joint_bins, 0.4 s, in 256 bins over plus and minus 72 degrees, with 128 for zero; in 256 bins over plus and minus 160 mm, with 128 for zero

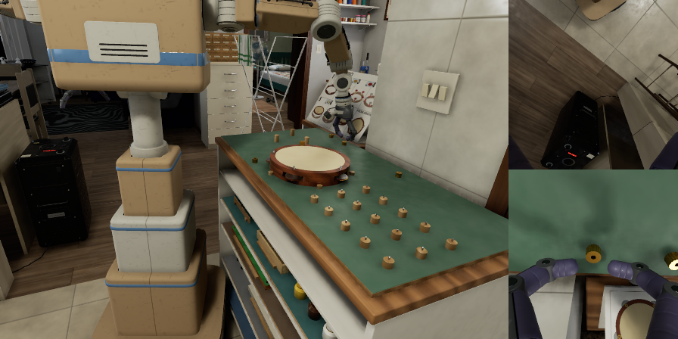R joints 77 95 -120 73 -41 3 54, 161 -737 917, 7 -20 -98, 94 34 0, 29, tips 0 -23 130, 0 22 131. L joints 99 55 -116 134 -73 -8 137, 266 319 1005, 0 0 -100, -87 49 0, 126, tips 0 101 126, 0 -101 129. Torso joints 639. Base. Camera -1025 -331 1290, 92 -3 -40, -2 -100 3

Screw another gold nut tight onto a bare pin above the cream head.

122 121 120 122 141 133 135 58 128 128 128 128 128 128 128 128 128 128 128 128 128 255 128 128 128 128 128 128 128 128 128 128
